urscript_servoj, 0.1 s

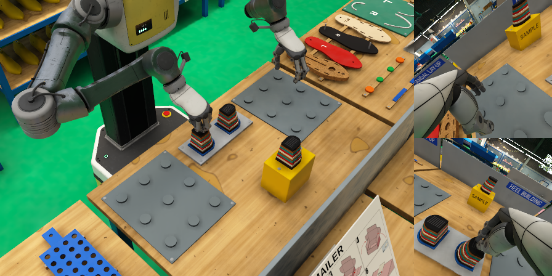R joints 54 69 -54 142 48 -82 86, 543 -193 908, 0 14 -99, 100 0 0, 0, tips 17 44 134, 26 55 135, 7 53 135, -11 44 65. L joints 79 69 -83 136 48 -75 93, 579 183 904, 0 0 -100, -100 0 0, 69, tips 12 -8 134, 25 -93 135, 7 -94 136, -11 -43 71. Torso joints 603. Base. Camera 1171 -839 1837, -46 49 -74, 73 68 0
servoj([0.9390, 1.2080, -0.9377, 2.4862, 0.8315, -1.4294, 1.5079]) # right
rq_move(255) # right
set_thumb([0.017, 0.044, 0.134]) # right
set_index([0.026, 0.055, 0.135]) # right
set_middle([0.007, 0.053, 0.135]) # right
set_ring([-0.011, 0.044, 0.065]) # right
servoj([1.3804, 1.2119, -1.4472, 2.3796, 0.8349, -1.3118, 1.6229]) # left
rq_move(86) # left
set_thumb([0.012, -0.008, 0.134]) # left
set_index([0.025, -0.093, 0.135]) # left
set_middle([0.007, -0.094, 0.136]) # left
set_ring([-0.011, -0.043, 0.071]) # left
set_torso([0.603])
set_base([0.000, 0.000, 0.0000])

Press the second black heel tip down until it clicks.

servoj([0.9176, 1.1989, -0.9482, 2.4802, 0.8016, -1.4196, 1.5079]) # right
set_thumb([0.017, 0.048, 0.132]) # right
set_index([0.025, 0.053, 0.134]) # right
set_middle([0.007, 0.052, 0.134]) # right
servoj([1.3805, 1.2112, -1.4474, 2.3785, 0.8350, -1.3119, 1.6225]) # left
set_index([0.025, -0.093, 0.136]) # left
set_middle([0.007, -0.094, 0.135]) # left
